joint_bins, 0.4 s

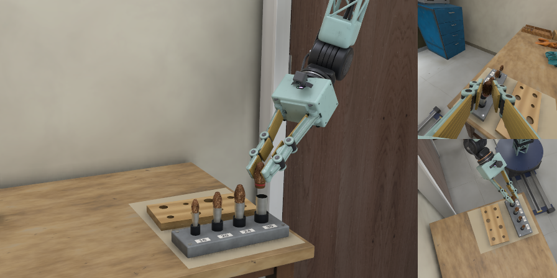R joints 52 51 115 -87 -51 -163, 700 -439 922, 73 32 -60, 41 -91 1, 24. Torso joints 166. Camera 1323 561 1311, -43 -86 -27, -90 44 1

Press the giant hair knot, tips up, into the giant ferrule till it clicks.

127 127 130 127 128 127 0 128
